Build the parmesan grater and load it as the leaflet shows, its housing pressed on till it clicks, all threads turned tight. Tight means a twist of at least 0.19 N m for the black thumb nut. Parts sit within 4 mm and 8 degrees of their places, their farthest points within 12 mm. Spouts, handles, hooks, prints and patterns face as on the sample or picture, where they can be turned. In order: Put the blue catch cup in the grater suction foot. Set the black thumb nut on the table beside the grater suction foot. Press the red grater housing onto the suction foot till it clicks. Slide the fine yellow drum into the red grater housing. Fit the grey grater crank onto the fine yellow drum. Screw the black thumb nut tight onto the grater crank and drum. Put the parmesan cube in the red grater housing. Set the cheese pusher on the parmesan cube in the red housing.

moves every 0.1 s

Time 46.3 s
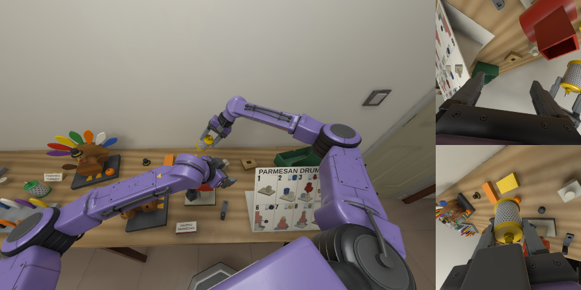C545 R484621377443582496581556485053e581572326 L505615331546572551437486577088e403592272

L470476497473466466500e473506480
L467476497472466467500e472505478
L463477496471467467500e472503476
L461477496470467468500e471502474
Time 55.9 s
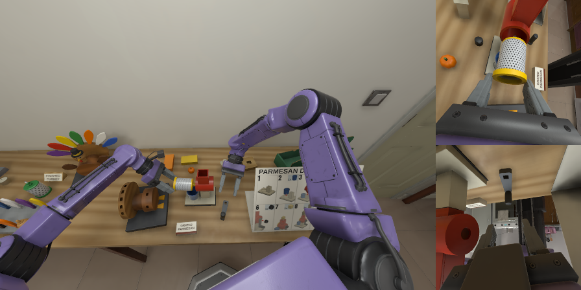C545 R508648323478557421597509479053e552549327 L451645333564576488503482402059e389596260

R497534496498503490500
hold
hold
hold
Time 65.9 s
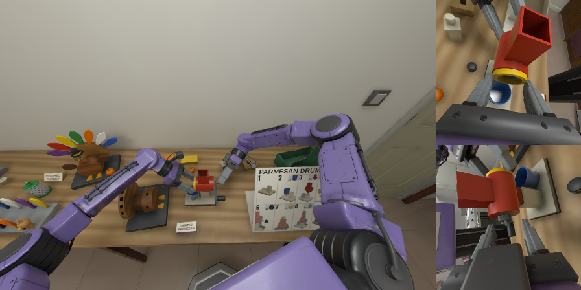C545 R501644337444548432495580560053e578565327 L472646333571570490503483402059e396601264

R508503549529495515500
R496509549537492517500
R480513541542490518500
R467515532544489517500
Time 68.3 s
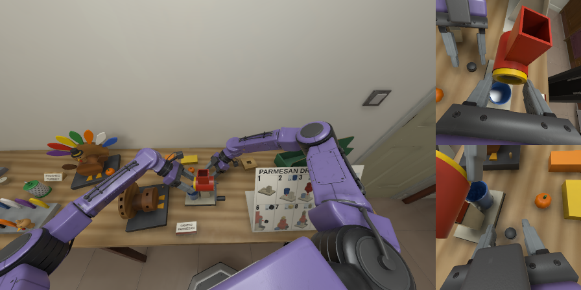C545 R483664356435571471459500591053e571574330 L472646333571570490503483402059e396601264

R501522499
R501518500
R501515500
R501510500
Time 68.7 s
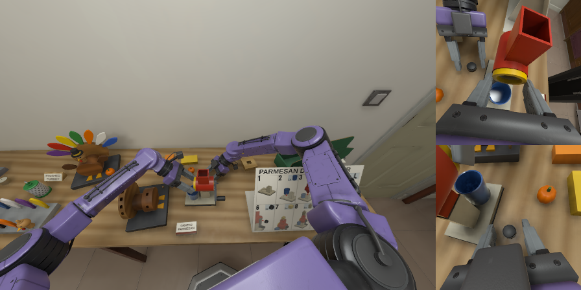C545 R483670356435571471459500591053e570578330 L472646333571570490503483402059e396601264

hold
hold
hold
hold
R500500500500500500492
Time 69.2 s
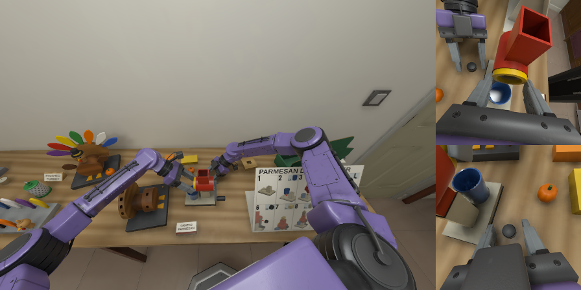C545 R483671356435571472459500591053e569579330 L472646333571570490503483402059e396601264

hold
R500500500500500500492
hold
R501500499500500500492
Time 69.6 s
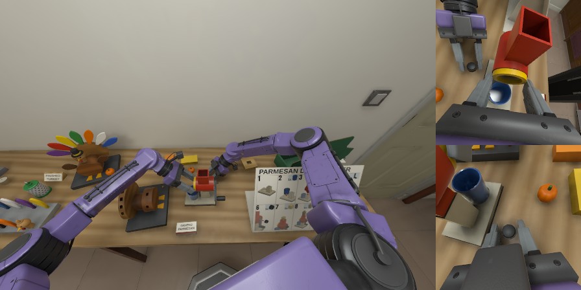C545 R483671356435571471459500591037e569579330 L472646333571570490503483402059e396601264

hold
R501499500500500500492
hold
hold
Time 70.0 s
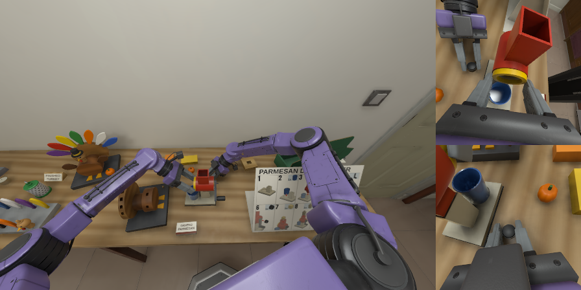C545 R483671356435571471459500591027e569579330 L472646333571570490503483402059e396601264

hold
R501500499500500500492
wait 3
R501489500498502500500
R502477500495505499500
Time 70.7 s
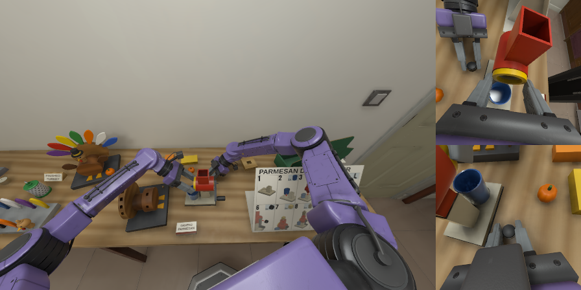C545 R483670356435571472460501592027e570578330 L472646333571570490503483402059e396601264

R506465500487514495500
R510460500477524491500
R514463500469532488500
R517470500465536487500
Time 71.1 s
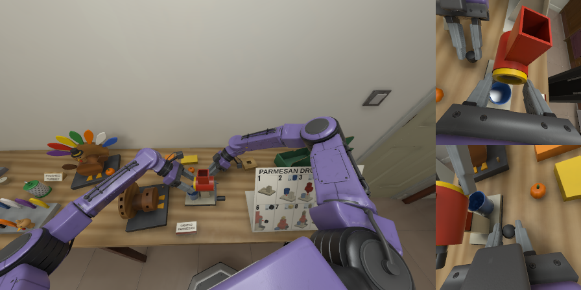C545 R485659356435570472481521596027e573569329 L472646333571570490503483402059e396601264

R518478500464537486500
R519484500463537486500
R519488499463537486500
R518491497462537486500
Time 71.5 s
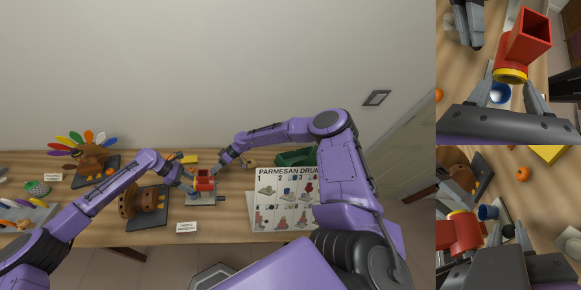C545 R491653356434569471523556580027e575562328 L472646333571570490503483402059e396601264

R518492496462537485500
R518494494462537485500
R518495493462537485500
R517496492462537485500
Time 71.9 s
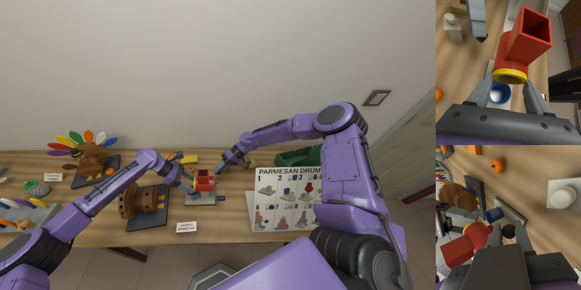C545 R497651354433568470561574529027e575557326 L472646333571570490503483402059e396601264

R516496490462537485500
R516496488462536484500
R515496487462536484500
R514496486462536484500
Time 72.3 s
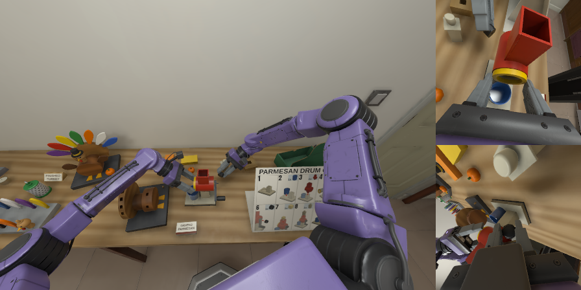C545 R501650351432567469573565479027e575551325 L472646333571570490503483402059e396601264

R513496485462536484500
R513496483462536484500
R512496481461535484500
R510496480461535484500
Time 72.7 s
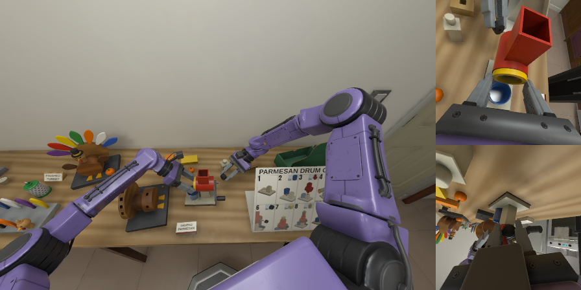C545 R506649345432566468561528426027e574546323 L472646333571570490503483402059e396601264

R508495479461535484500
R506494478461535484500
R502493477461535484500
R498493477462533484500
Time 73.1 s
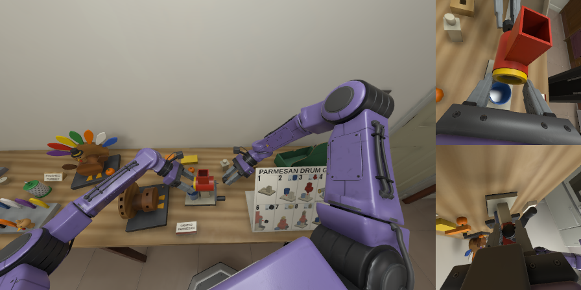C545 R507647338431564467530483406027e571541321 L472646333571570490503483402059e396601264

R493494480468528486500
R490495485475522489500
R491497491484514493500
hold
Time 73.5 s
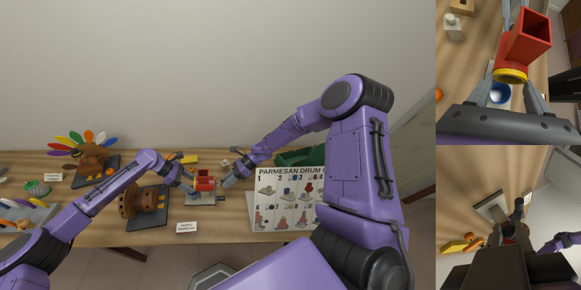C545 R504646334431563466505457410027e567537320 L472646333571570490503483402059e396601264

hold
hold
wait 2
R498500499
R497500499499501500500
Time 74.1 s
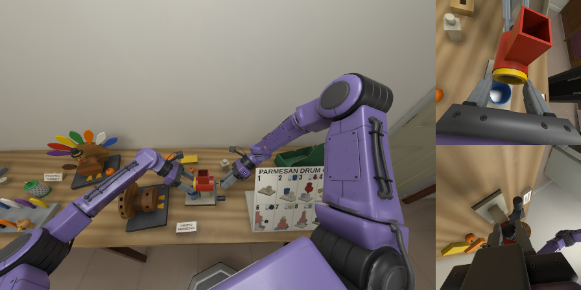C545 R504645334430563466503455411027e566537320 L472646333571570490503483402059e396601264

R495500499
R495500499
R495500500
R495500500
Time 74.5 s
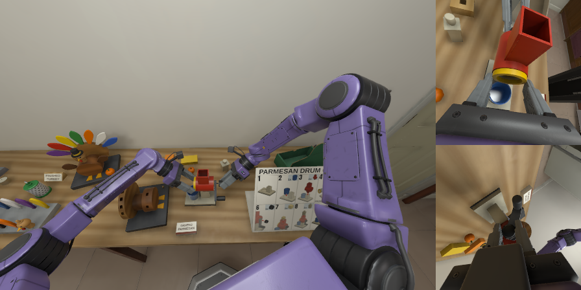C545 R502646333430563466502454411027e566537320 L472646333571570490503483402059e396601264

hold
hold
hold
R499499499
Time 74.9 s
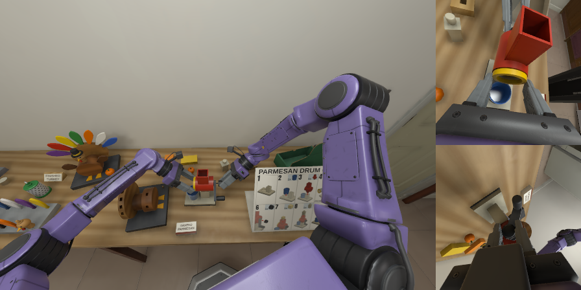C545 R502646334431563466502454411027e565537320 L471646333571570490503483402059e395601264

R501499499
R502499500
R501499500
R498500500
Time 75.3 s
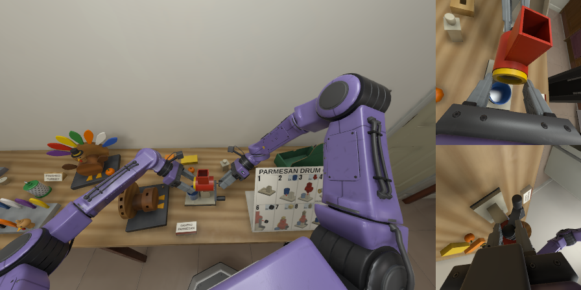C545 R502645333430563466502454411027e566537320 L472646333571570490503483402059e396601264

R496500500
hold
hold
hold
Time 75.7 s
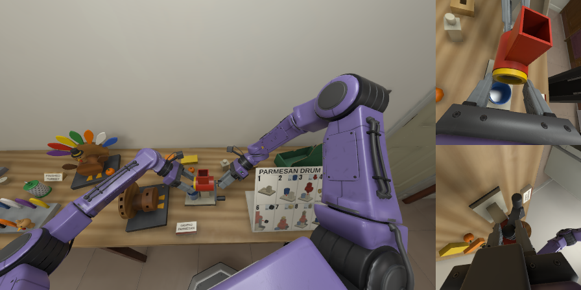C545 R501645333430563466502454411027e565538320 L472646333571570490503483402059e396601264

hold
R498500500
R497500500 L501501499
R496500500
R496500500499500500500 L501501499501500500500
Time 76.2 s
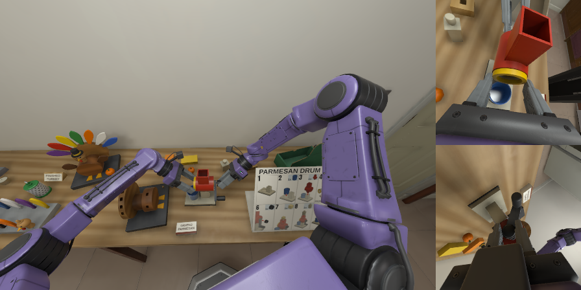C545 R500645333430563465503454411027e565538320 L472646333571570490503483402059e396601264

R497500500493501500500 L501501499507500500500
R497500499485501500500 L501501500516500500500e488509485
R497500499476501499500 L501501501527500500500
R497499498468501499500 L502501502535500500500e479518468
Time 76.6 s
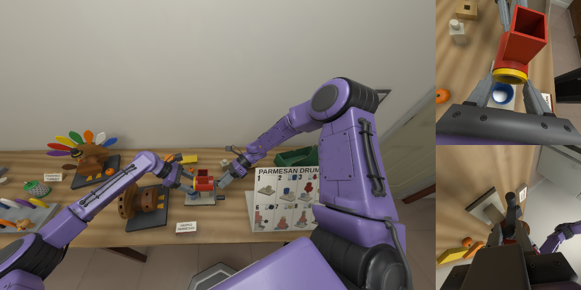C545 R500645333430559460503446416027e563541322 L471646334571571497503492400059e392602260

R497499498464501499500 L502500503540501500500
R497498498462501499500 L502500503542501500500e482523460
R497498498461501499500 L502500503544501500500
R498498498461501499500 L502499502544501501500e490526459
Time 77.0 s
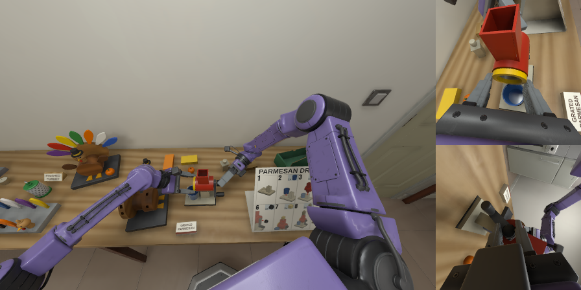C545 R500644333431538438501416446027e561553328 L471646335570565530503539408059e386608249

R498498498460501499500 L503499502544501501500
R498498499461501499500 L503498502543501501500
R498499499466500499500 L503499501538501501500
R498499499473500499500 L503499501531501500500e503520475
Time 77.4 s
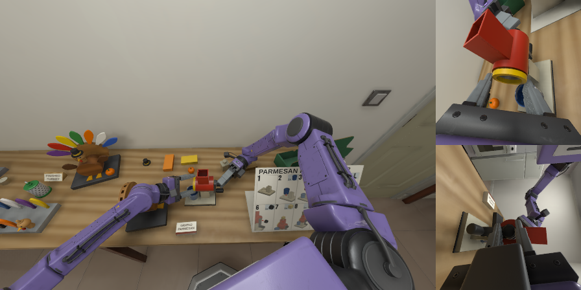C545 R500644333431511428500401485027e562569331 L471645336569546556502576435059e384615237

R499499500482500499500 L503499500520501500500
hold
hold
L502501500502500500500
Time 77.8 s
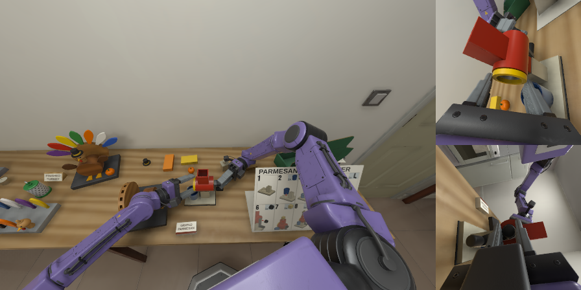C545 R500643333431500427500400500027e563574332 L471644336569536563502586449059e385619233

hold
hold
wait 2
R501500500
R503500500
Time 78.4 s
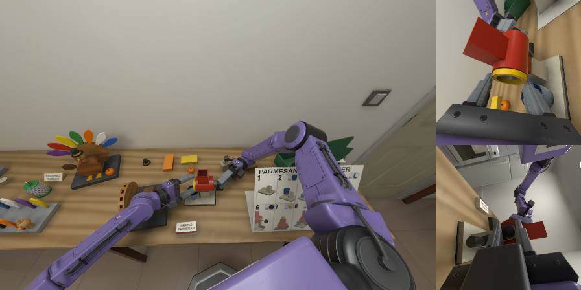C545 R500643333431500427500400500027e563575332 L471644336569535563502586449059e385619233

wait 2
L501501499
hold
R502501500
hold
R502501500500500500512
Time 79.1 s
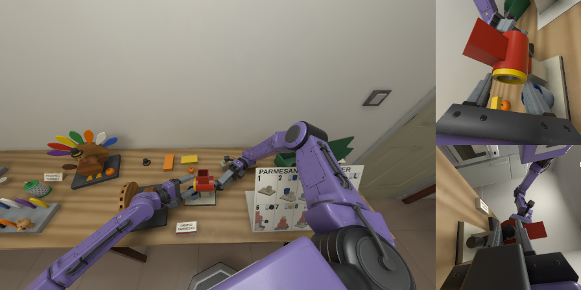C545 R500643332431500427500400501027e563574332 L472644336569535563502586450059e386619233

R502501500504499500500 L501501499497500500500
R502501500510498500500 L501501499493500500500
R501501499521494499500e487472500 L501502499486501500500
R500501499532491499500 L501502498480501499500
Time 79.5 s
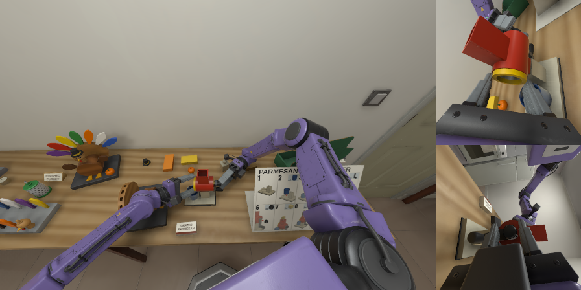C545 R501644332434509426500401488039e562571332 L472645336569541560502582442059e385618234

R500502500540489498500 L501502498475500499500
R500503501544488497500 L501502498472500499500e500485523
R500503501545489495500 L501502497471500499500
R501503502546489494500 L501502497471500499500
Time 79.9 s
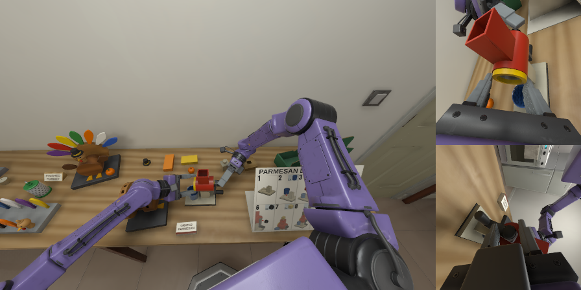C545 R500645332442540429501413450039e556554329 L472645335570554547502564423059e385613241

R502502503546490493500 L501502497472500499500
R502502504546491492500 L501502497472500500500e508486526
R502502504546492491500 L501502497472500500500
R502501504546494490500 L501501497471500500500
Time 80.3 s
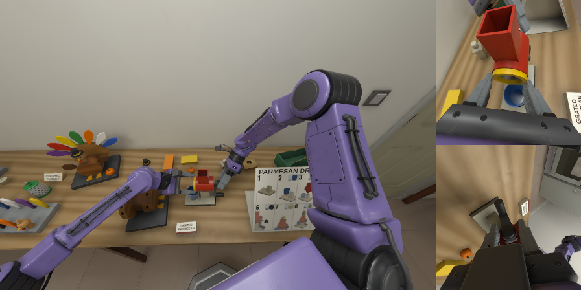C545 R500646333453577457502453412039e550535319 L472646335570566526503535406059e387608249

R502501504546496489500 L501501497471500499500
R503500505546497488500 L501501496471500499500e515488526
R503500505546499488500 L501501497471500499500e517490525
R503499504545500488500 L501501497472500500500
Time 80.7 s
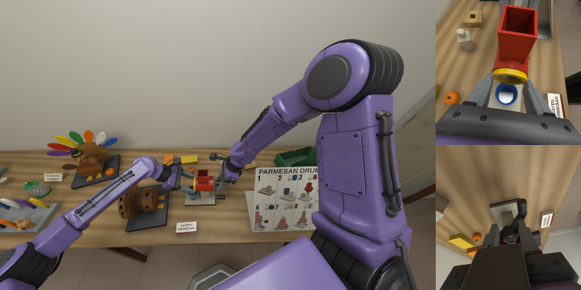C545 R500646334464593499503500400039e546521307 L472646334571570505503503400059e391604257

R503499503539501489500 L501500497476500500500
R503498503531502491461 L501500497481500500500
hold
R501498501506501497500 L501501499497500500500
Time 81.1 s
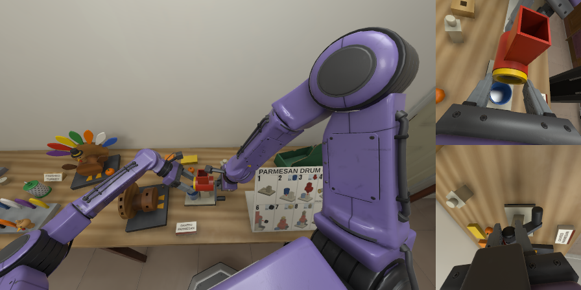C545 R501646335472592529503531405027e546518303 L472646333571569491503484401059e395601263

R501500499488501498500 L501501500509500500500
R500500498473501499500 L501501501519500501500e487509483
R500500497462501499500 L501501502527500501500
R499499497456501499500 L501501502531500501500
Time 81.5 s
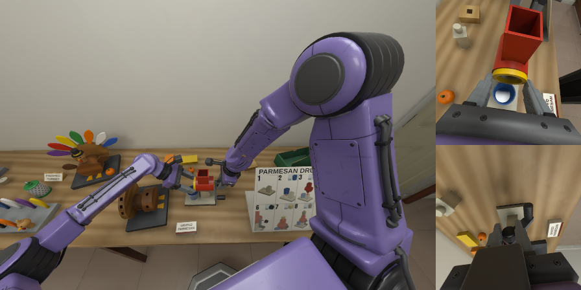C545 R501646335473596508503509400027e537518301 L472646334570571502503499400059e392603260

R499498497454500498500 L501500502533500500500e483518469
R499498497453500498500 L501500502534501500500
R500498496452500498500 L502500502535502500500
R500498497452500499500 L502500502535502500500
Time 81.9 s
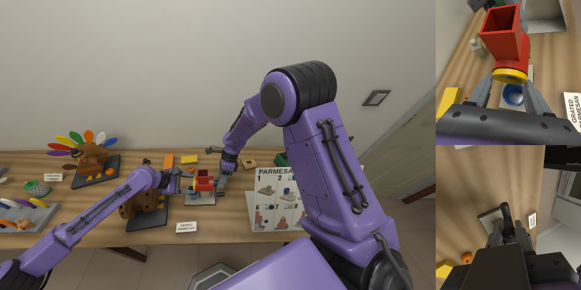C545 R500646333475586454502454411027e530528310 L471646335569565530504539408059e387607250

R501498497452500499500 L503499502535502500500e494521469
R501497498453500499500 L503499502534502501500
R501497498453500499500 L503499502535502501500
R501497498453500500500 L503499501534502501500e501522472
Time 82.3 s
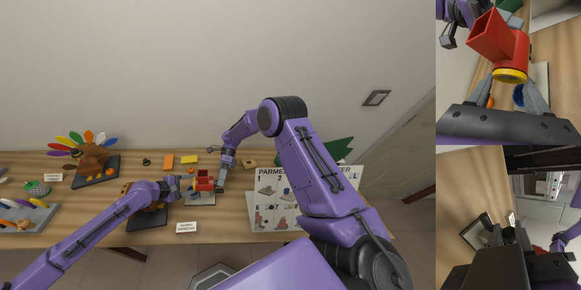C545 R500645332476557422500419441027e535550325 L471645335569553549504565424059e384613240

R501497499458499500500 L502499501531502501500
R501498500466499501500 L503499500525502501500
R502499501478499501500 L503499500518502501500
R501500501488500501500
